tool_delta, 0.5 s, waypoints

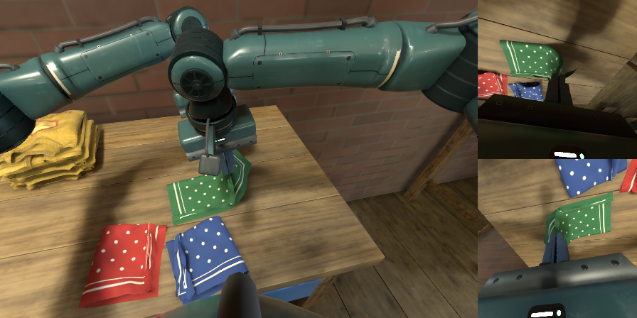R -22 286 296, 11 97 22, -96 16 -23, 2. L -47 283 379, 20 97 -15, 95 -15 26, 2. Base. Head 0 42. Camera 1227, 0 67 74, 100 0 0

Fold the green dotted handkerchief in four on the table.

R504542513496500501498 L503457514494500499498 B500501500 E500501
